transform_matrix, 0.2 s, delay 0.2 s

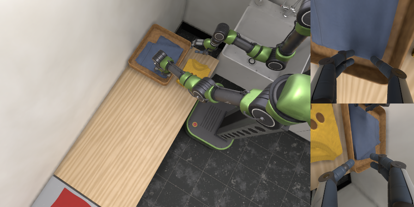R 457 -163 169, 68 20 -71, 72 0 69, 36, tips 0 -27 146, 12 26 147, -12 26 147. L 588 56 63, 28 -6 -96, -96 1 -28, 37, tips 0 28 146, 12 -26 147, -12 -26 146. Base. Camera 347 544 1373, 12 -20 -97, -87 -50 0
right matrix: -0.134 0.722 0.679 0.457 0.980 -0.004 0.198 -0.163 0.146 0.692 -0.707 0.169; gripper: 0.036; thumb: 0.000 -0.027 0.146; index: 0.012 0.026 0.147; middle: -0.012 0.026 0.147
left matrix: -0.023 -0.961 0.276 0.588 -0.998 0.007 -0.057 0.056 0.053 -0.277 -0.959 0.063; gripper: 0.037; thumb: 0.000 0.028 0.146; index: 0.012 -0.026 0.147; middle: -0.012 -0.026 0.146
base: 0.000 0.000 0.000

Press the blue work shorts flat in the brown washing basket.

right matrix: -0.136 0.714 0.687 0.453 0.980 -0.005 0.200 -0.163 0.147 0.700 -0.699 0.174; thumb: 0.000 -0.028 0.146; middle: -0.012 0.027 0.147
left matrix: -0.039 -0.923 0.382 0.570 -0.995 0.002 -0.096 0.055 0.087 -0.384 -0.919 0.100; gripper: 0.036
